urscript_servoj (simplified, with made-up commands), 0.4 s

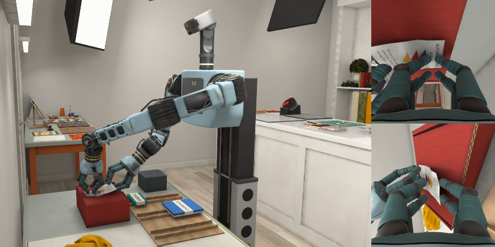R joints 13 21 -62 111 -24 -76 -112, 449 -36 116, 77 1 -64, -64 0 -77, 21, tips 18 -19 131, 19 18 130, -19 20 131, -19 -19 131. L joints 75 6 -103 57 97 -53 -132, 533 -46 107, 3 -33 -94, 100 1 3, 5, tips 18 11 131, 19 -11 131, -19 -11 131, -19 11 131. Torso joints 812. Base. Camera 759 1309 552, -42 -90 -14, -91 42 1
right: servoj([0.2251, 0.3702, -1.0883, 1.9340, -0.4207, -1.3198, -1.9561])
right: rq_move(207)
right: set_thumb([0.018, -0.019, 0.131])
right: set_index([0.019, 0.018, 0.130])
right: set_middle([-0.019, 0.020, 0.131])
right: set_ring([-0.019, -0.019, 0.131])
left: servoj([1.3084, 0.1109, -1.7996, 1.0014, 1.6939, -0.9317, -2.3072])
left: rq_move(244)
left: set_thumb([0.018, 0.011, 0.131])
left: set_index([0.019, -0.011, 0.131])
left: set_middle([-0.019, -0.011, 0.131])
left: set_ring([-0.019, 0.011, 0.131])
set_torso([0.812])
set_base([0.000, 0.000, 0.0000])

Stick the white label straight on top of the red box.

right: servoj([0.2138, 0.3773, -1.0957, 1.9606, -0.4273, -1.3352, -1.9564])
right: rq_move(197)
right: set_thumb([0.018, -0.020, 0.131])
right: set_index([0.019, 0.021, 0.131])
right: set_middle([-0.019, 0.027, 0.131])
right: set_ring([-0.019, -0.020, 0.131])
left: servoj([1.2924, 0.1091, -1.7984, 0.9881, 1.6964, -0.9191, -2.3232])
left: rq_move(238)
left: set_index([0.019, -0.012, 0.132])
